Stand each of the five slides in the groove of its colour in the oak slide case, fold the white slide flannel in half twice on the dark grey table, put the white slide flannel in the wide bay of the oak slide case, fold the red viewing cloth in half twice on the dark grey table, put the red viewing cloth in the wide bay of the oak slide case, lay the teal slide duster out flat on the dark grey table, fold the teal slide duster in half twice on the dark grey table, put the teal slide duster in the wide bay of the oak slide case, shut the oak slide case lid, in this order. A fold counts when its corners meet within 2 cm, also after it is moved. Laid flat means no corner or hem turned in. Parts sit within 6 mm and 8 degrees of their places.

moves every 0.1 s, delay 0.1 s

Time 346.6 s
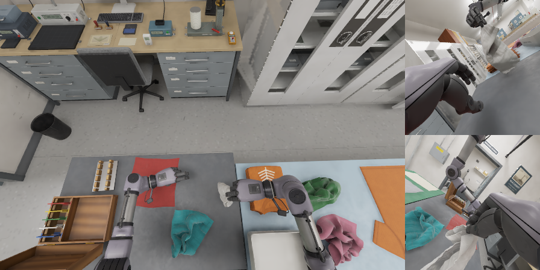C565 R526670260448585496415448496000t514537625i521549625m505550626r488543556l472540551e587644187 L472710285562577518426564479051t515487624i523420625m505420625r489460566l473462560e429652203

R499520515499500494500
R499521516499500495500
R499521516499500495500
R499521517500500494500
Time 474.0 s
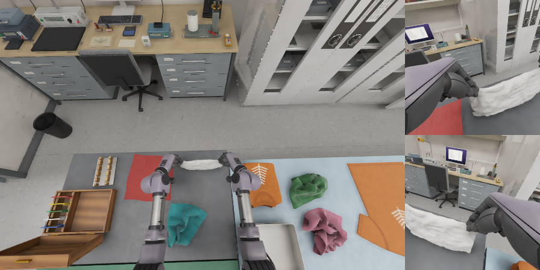C566 R527712303453587516498481598000t515542626i521550626m505552625r488543556l472540551e544650196 L472712302546587517502519402000t513459626i520452625m505450626r488457556l472460551e460650195

R501513487501501500500 L500513487501500500500
R501512487501501500500 L500513487502500500500
R500513486501501499500 L500513487502499501500
R500514486502501499500 L500514486
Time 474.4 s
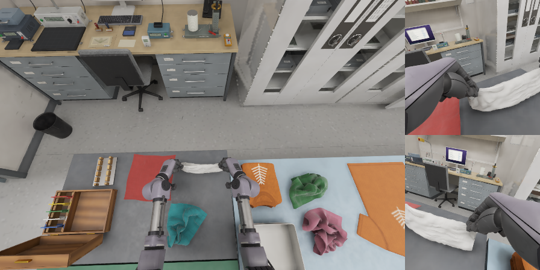C566 R527718298453587518499480598000t515542626i521550626m505552625r488543556l472540551e545649192 L472717297546587519502521402000t513459626i520452625m505450626r488457556l472460551e459650191

R500513487 L500513486501499500500
R501513487 L499513487
R501513487501501500500 L500513487501499501500
R501512487502501499500 L500512487
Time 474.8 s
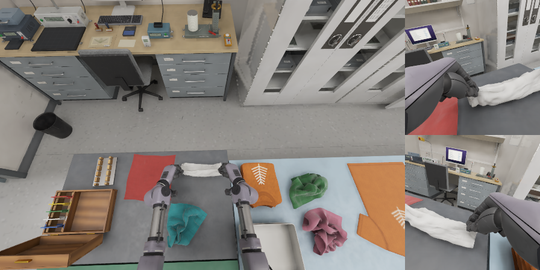C566 R528724292454587520500478598000t515542626i521550626m505552625r488543556l472540551e546649189 L472723291545587521503522403000t513459626i520452625m505450626r488457556l472460551e459649187

R500512488 L501512488502500500500
R500512489501500500500 L500512489502500500500
R501510490501501500500 L500511489501499501500
R501509490 L501510490
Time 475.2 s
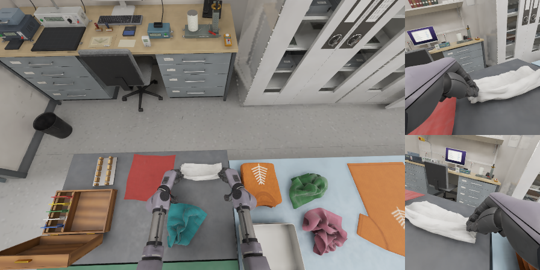C566 R528729287455587522501476597000t515542626i521550626m505552625r488543556l472540551e547649186 L472728286544587524504524403000t513459626i520452625m505450626r488457556l472460551e457649184

R500509491 L501509491
R500508492501500500500 L499507493501500500500
R500504495 L499504495
hold
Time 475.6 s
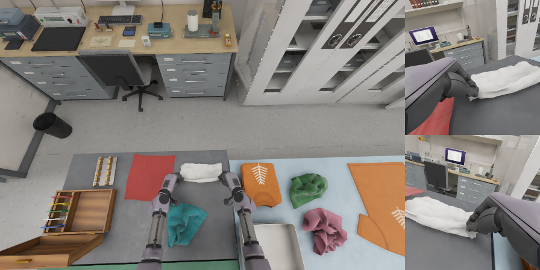C566 R528732283455586523501475597000t515542626i521550625m505552625r488543556l472540551e548648184 L472732282544586525504525403000t513459626i520452625m505450626r488457556l472460551e456649183

hold
hold
R500503498 L500503498
R500506496 L500505496
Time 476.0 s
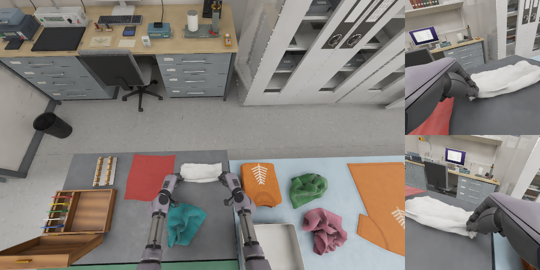C566 R528732283455586523501474597000t515542626i521550625m505552625r488543556l472540551e548648184 L472732282544586525504525403000t513459626i520452625m505450626r488457556l472460551e456649182

R501506495 L500506495
R501506496 L500506494
R500506496 L500506494
R500506496 L500506495
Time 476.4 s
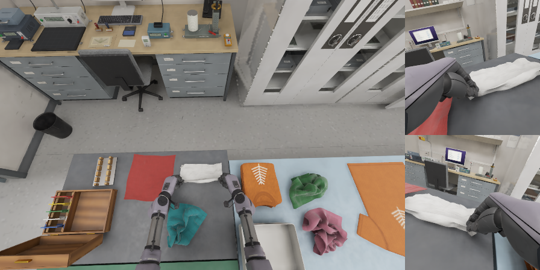C566 R528735281455586523501474597000t515542626i521550625m505552626r488543556l472540551e549649184 L472735280544586525504525403000t513459626i520452625m505450626r488457556l472460551e455649182

L500504497
hold
R500500500
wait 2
Rt501508496i500500499m500499498r500499502l500500502 Lt503490497i500499500m500500498r500501502l500501502
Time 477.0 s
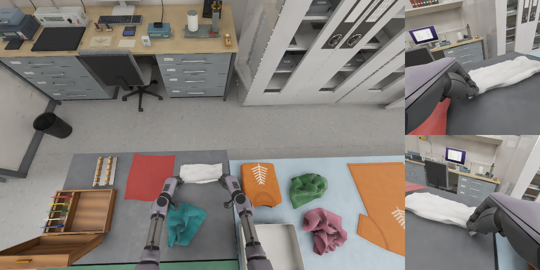C566 R528736280455586523501474597000t515542626i521550625m505552626r488543556l472540551e550649184 L472736278544586525504525403000t513459626i520452625m505450626r488457556l472460551e454649182

Rt500493499i501511501m500510500r500497506l501498505 Lt502506499i501487501m500489499r500503506l501502505
Rt500485499i502518500m500517500r500499507l500499506 Lt502516499i502480501m500482500r500501506l500501505
Rt500481500m500516501r500499506l500499505 Lt501518499i502482500m500482500r500502507l500501505
Rt500487500i501510499m500509500r500499505l500499504 Lm500490500r500501505l500501504
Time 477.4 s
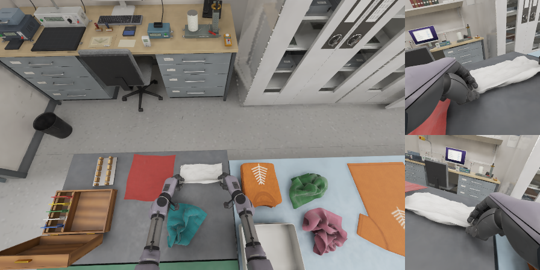C566 R528736280455586523501474597017t515533624i522564626m505565625r489541562l473538556e550649184 L472736278544586525504525403016t515468625i522438626m505436625r489459562l473462556e454649182

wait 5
Li500499499
hold
hold
hold
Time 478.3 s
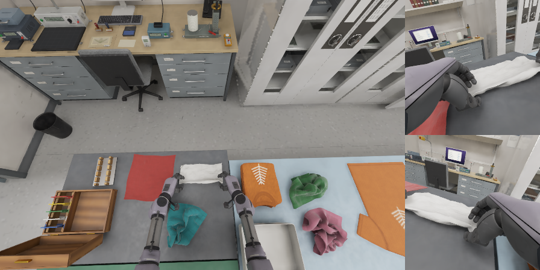C566 R528736280455586523501474597032t515523624i523570625m505570625r489540566l473537559e550649184 L472736278544586525504525403032t515477624i523430625m505430625r489460566l473463559e454649182

R500492500t500498500i500502500m500502500 L500493499t500502500i500498500m500498500
R500484499500499499500t500495500i501505500m500505500 L501486499t500505500i501494500m500494500
R500486498501493497500t500495500i500505500m500505500 L501489500500501501500t500505500
R501492500502487495500t500496500 L502494502501502501500
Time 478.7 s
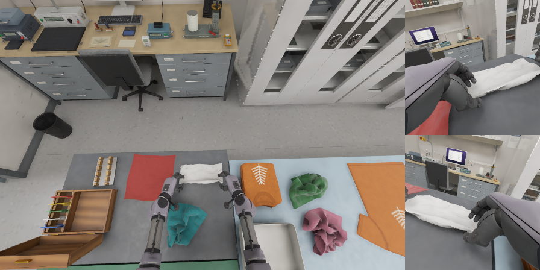C566 R528732280456587523499474597038t515520624i523574625m505574625r489540566l473537559e549648182 L472732278544587525504525403039t515480624i523426625m505426625r489460566l473463559e456648180

R502494502502484494500 L503496503501504500500
R501495501502483494500 L502496502500504500500
R500495501501483494500 L501496502500505501500
R501495502502483494500 L503495503501505501500
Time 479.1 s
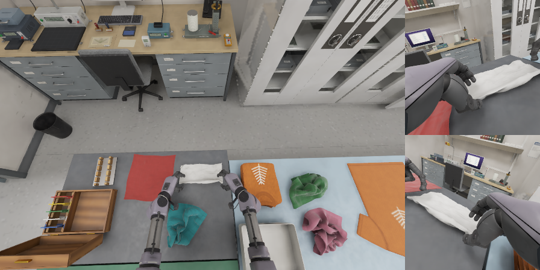C566 R528730280459590515474473593043t515518624i523575625m505576625r489540566l473537559e552649183 L473731279544587523499526403043t515482624i523424625m505424625r489460566l473463559e456648180

R501495501502483494500 L503494504501505500500
R501496500501484494500 L503494503501505500500
R502496501501483494500 L503494503501506501500
R502496501502483494500 L503494504501506501500
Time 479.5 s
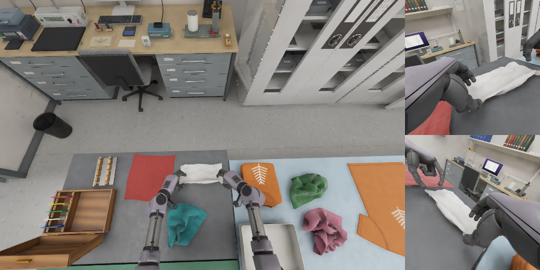C566 R529728280465593508450474582043t515518624i523575625m505576625r489540566l473537559e555649187 L474728280545587521491527404043t515482624i523424625m505424625r489460566l473463559e455648181

R502497501502483494500 L503494504501506500500
R501498500502483494500 L503494503500506500500
R501498500502484494500 L503494503500506501500
R502498501501484494500 L504494503501506501500
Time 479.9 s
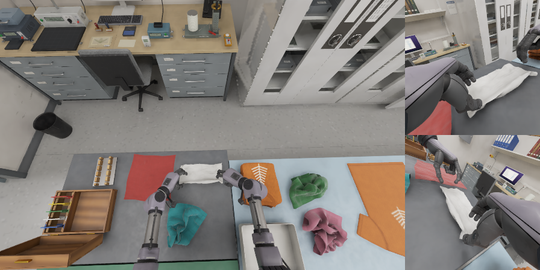C566 R530727280472596503428477566043t515518624i523576625m505576625r489540566l473537559e557650192 L476726282546587517482528406043t515482624i523424625m505424625r489460566l473463559e454649182

R502498501501483494500 L504494503501506501500
R501499501502483494500 L503494504501506501500
R502499500502484494500 L503494504501506500500
R502499500501484494500 L503495503501506500500
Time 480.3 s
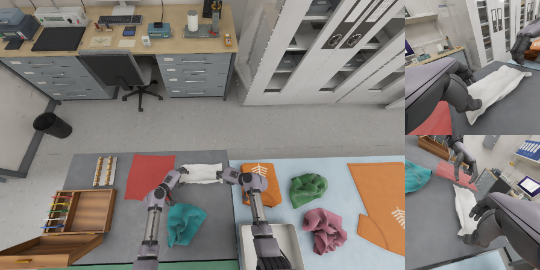C566 R531726280481598500413483546043t515518624i523576625m505576625r489540566l473537559e557651198 L477723283546588514473529408043t515482624i523424625m505424625r489460566l473463559e454649184

R502499501501483493500 L503495503500506501500
R503499501502483493500 L503495503500505501500
R503499501502484494500 L502495503501504500500
R503500500501484494500 L502496502501504500500
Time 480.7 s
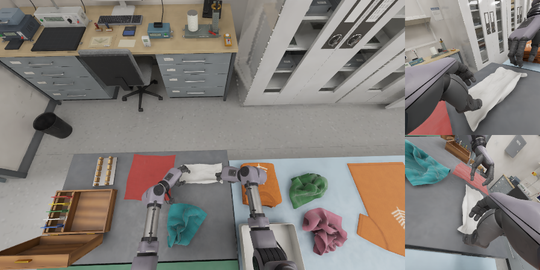C566 R533726280491600499403492522043t515518624i523576625m505576625r489540566l473537559e555651204 L479721284546588511466530411043t515482624i523424625m505424625r489460566l473463559e454650186

R503500500501483494500 L502496502500504500500
R503500500502484494500 L502497502500504500500
R502499500501491496500 L501498501
R500500499500497499500
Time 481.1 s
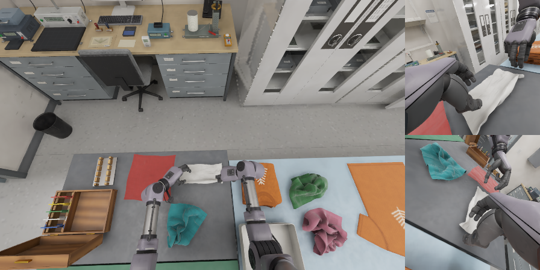C566 R534726280500600500400500499043t515518624i523576625m505576625r489540566l473537559e552651209 L479720285547588509461530413043t515482624i523424625m505424625r489460566l473463559e453650188

hold
hold
B500501500
B503508500
R500500500 B508521501
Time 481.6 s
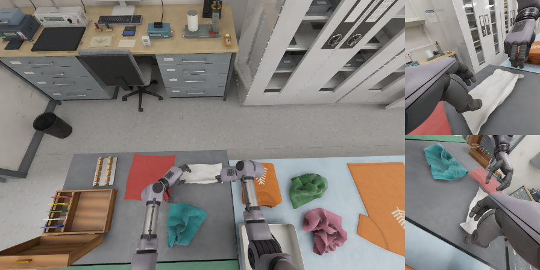C566 R534726280500600500400500498043t515518624i523576625m505576625r489540566l473537559e551651209 L479719285547588509461530413043t515482624i523424625m505424625r489460566l473463559e453650188

B512536501
B516547501
B518553501
B518552501
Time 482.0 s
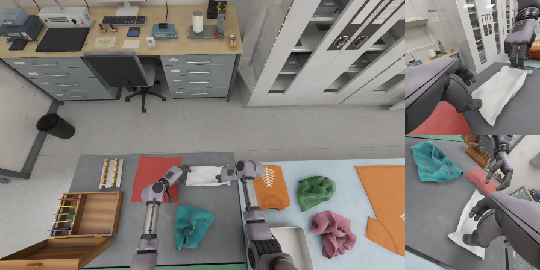C565 R527729287500600500400500498043t515518624i523576625m505576625r489540566l473537559e543654217 L471723292547588509461530413043t515482624i523424625m505424625r489460566l473463559e445654195

B516547501
B513536501
L503501499500500500500 B508521501
B503507500
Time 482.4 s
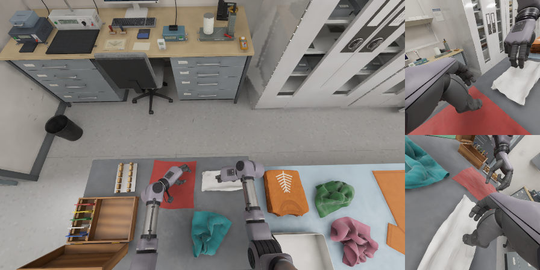C565 R532730282500600500400500498043t515518624i523576625m505576625r489540566l473537559e548654212 L477723287547588509461530413043t515482624i523424625m505424625r489460566l473463559e450654191

hold
hold
hold
hold
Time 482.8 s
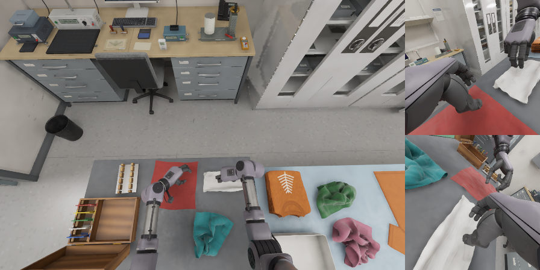C565 R535728283500600500400500497043t515518624i523576625m505576625r489540566l473537559e553653212 L480722287547588510462530413043t515482624i523424625m505424625r489460566l473463559e455652190

hold
R501509499
R502518498
R503522498
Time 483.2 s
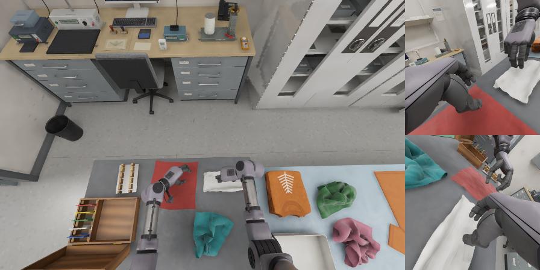C565 R535729283500600500400500497043t515518624i523576625m505576625r489540566l473537559e553653213 L480721287547588510462530413043t515482624i523424625m505424625r489460566l473463559e455652190

R502521498
R501515499500501501500
R500507500
R501504500
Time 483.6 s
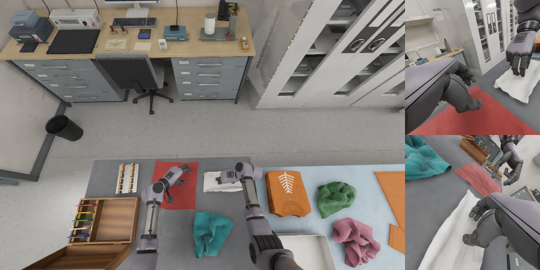C565 R536738282499600500400499497043t515518624i523576625m505576625r489540566l473537559e554652216 L480721287546588510462530413043t515482624i523424625m505424625r489460566l473463559e455652190

R500505500
R500505500
R500504500
hold
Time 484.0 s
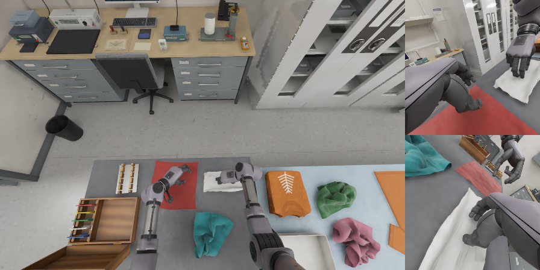C565 R536740282499600500400499498043t515518624i523576625m505576625r489540566l473537559e554652217 L480721287546588510462530413043t515482624i523424625m505424625r489460566l473463559e455652190

hold
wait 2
R500502499500500499500t500504500i500497500m500497500
Rt500508500i499494500m500493500
Rt500511500i499491500m500490500
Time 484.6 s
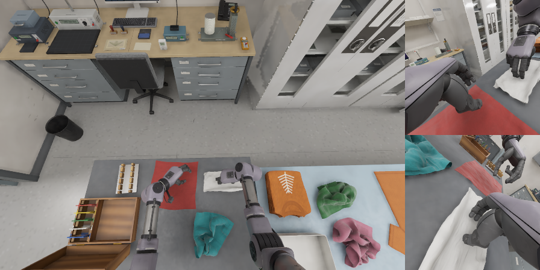C565 R536740282500600500400500498042t515518624i523575625m505575625r489540566l473537559e554652217 L480721287547588510462530413043t515482624i523424625m505424625r489460566l473463559e455652190

R500502499t500505500i500496500m500495500
Rt500504500i500496500m500496500
R499502499t501504499i500499500
Rt501514496i500494499m500494498r500500497l500501498
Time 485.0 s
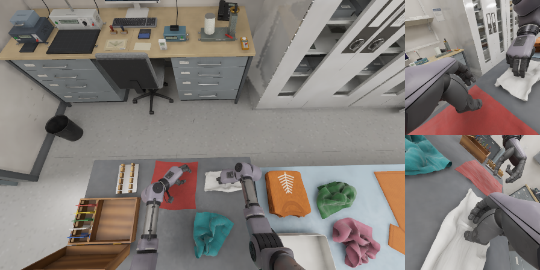C565 R536740282500600500400500498027t515526624i522568625m505567625r489540566l473537559e554652217 L480722287547588510462530413043t515482624i523424625m505424625r489460566l473463559e455652190

Rt502523493i499489497m500489496l500500497
Rt502522493i499489497m500489496r500500497
Rt501512496r500500497l500500498
Rt500503500i500497500m500498500r500500497l500500498
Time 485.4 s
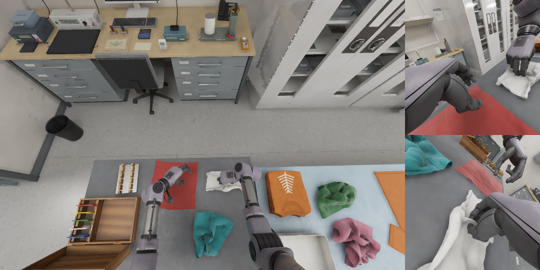C565 R536741282500600500400500498000t516544620i522559623m505557622r489540563l473538557e554652217 L480721287546588510462530413043t515482624i523424625m505424625r489460566l473463559e455652190

Rt500499501i500498500m500499501r500500497l500500498
Rt500497502i500499501m500500501r500501497l500500498
Rt500496502l500501498
Rt500496502i500500501m500500501r500501498
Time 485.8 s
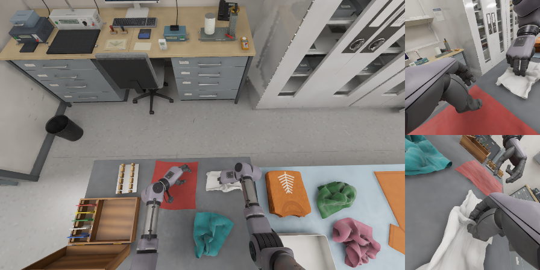C565 R536740282500600500400500498001t516542621i522559624m505557623r489540559l473538554e554652217 L480721287547588510462530413043t515482624i523424625m505424625r489460566l473463559e455652190

Rt500497501r500501500l500501499
Rt499497501r500500501l500501501
Rr500500503l500500502
Rt500501500i500499500m500499500r500499503l500499503
Rt501509497i500496498m500495498r500500502l500499501
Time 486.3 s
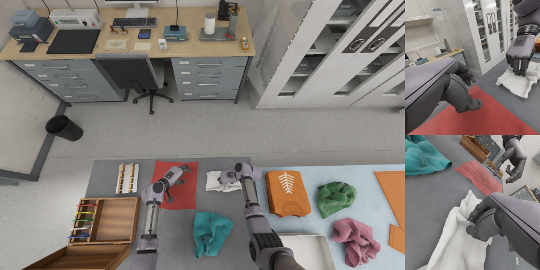C565 R536740282500600500400500498005t515538623i521558625m505557624r488541560l473539554e554652217 L480721287547588510462530413043t515482624i523424625m505424625r489460566l473463559e455652190

Rt502517493i499491497m500492496r500500499l500500499
Rt502519492i499490497m500491496r500501497l500501498
Rl500501498
Rt502519492r500501497l500501498
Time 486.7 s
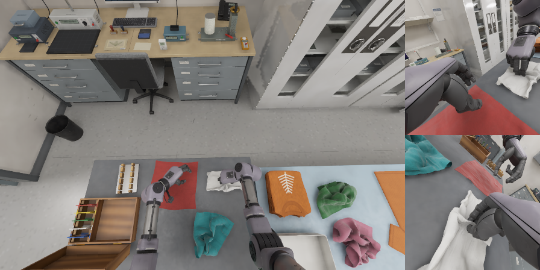C565 R536740282500600500400500498000t515541622i521556624m505554623r488542559l473539554e554652217 L480721287547588510462530413043t515482624i523424625m505424625r489460566l473463559e455652190

Ri499490496m500491496l500501498
Rt503520492r500501498l500501498
Ri499489496
Rt503520491m500490496
Rt503520491
R500501500i499488496m500490495
R500497500t503521491m500490495
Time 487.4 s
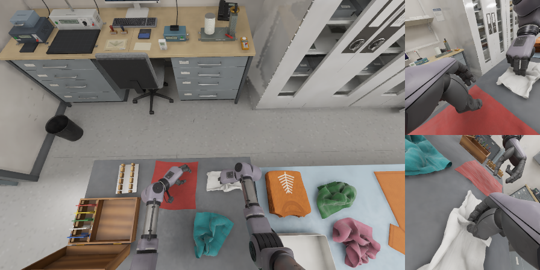C565 R536740282500600500400500498000t515541623i521556625m505554624r488543556l472540551e554652217 L480721287547588510462530413043t515482624i523424625m505424625r489460566l473463559e455652190

R500494499
R499492499i499488495m500489495
R499490500
R499487501
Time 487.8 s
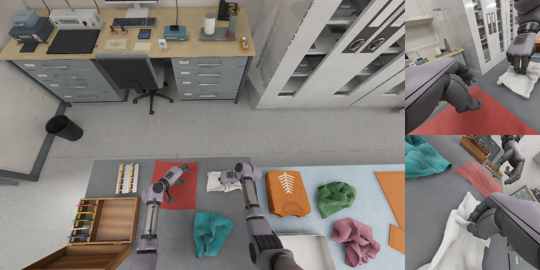C565 R536738282500600500400500498000t515542623i521556625m505554624r488543556l472540551e554652215 L480721287547588510462530413043t515482624i523424625m505424625r489460566l473463559e455652190

R499485501500500501500t503522490
R499483500500500502500
R499480500500500502500
R498478500
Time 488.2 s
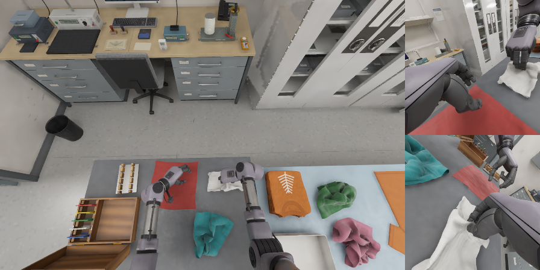C565 R535732282499600500400499498000t515541623i521555625m505553625r488543556l472540551e554653213 L480721287547588510462530413043t515482624i523424625m505424625r489460566l473463559e455652190

R497477500499500502500
R496476499499500503500
R496475500
R494475500500500502500
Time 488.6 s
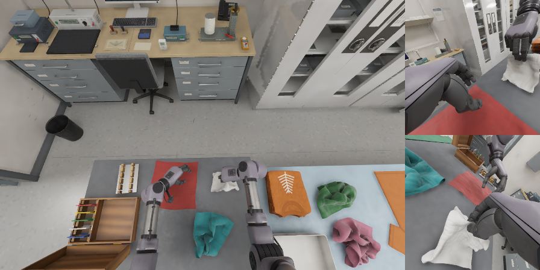C565 R534722282496600500400496498000t515542623i521555625m505553625r488543556l472540551e553653210 L480721287547588510462530413043t515482624i523424625m505424625r489460566l473463559e455652190

R492476500500500503500
R492477500
R491478500500500502500
R489480500500500502500
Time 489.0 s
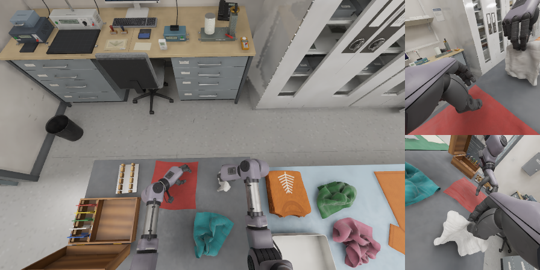C565 R531711282493600500400493498000t515542623i521555625m505553625r488543556l472540551e551653207 L480721287547588510462530413043t515482624i523424625m505424625r489460566l473463559e455652190

R489482500499500502500
R490485500499500502500
R492488500
R496493500
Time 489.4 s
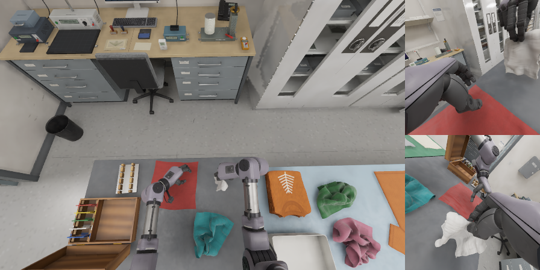C565 R526703282490600500401490498000t515542623i521555625m505553625r488543556l472540551e547652207 L480721287546588510462530413043t515482624i523424625m505424625r489460566l473463559e455652190

hold
hold
hold
hold
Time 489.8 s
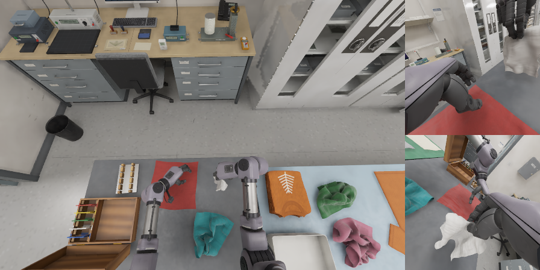C565 R525701282490599500401490498000t515542623i521555625m505553625r488543556l472540551e546652207 L480721287547588510462530413043t515482624i523424625m505424625r489460566l473463559e455652190

hold
hold
hold
hold
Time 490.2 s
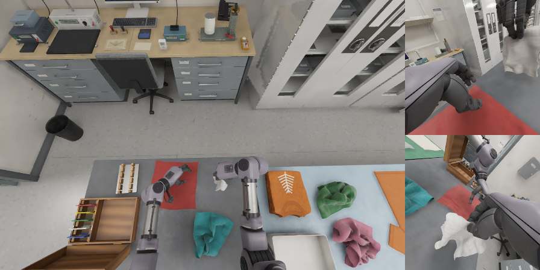C565 R525701282490599500401490498000t515542623i521555625m505553625r488543556l472540551e546652207 L480721287547588510462530413043t515482624i523424625m505424625r489460566l473463559e455652190

hold
hold
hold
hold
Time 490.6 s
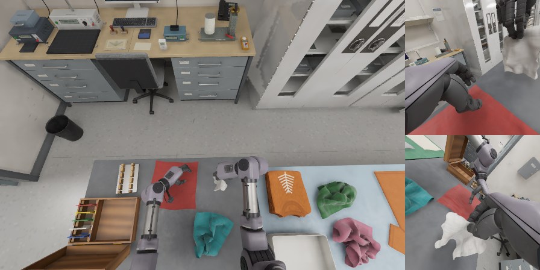C565 R525701282490599500401490498000t515542623i521555625m505553625r488543556l472540551e546652207 L480721287547588510462530413043t515482624i523424625m505424625r489460566l473463559e455652190

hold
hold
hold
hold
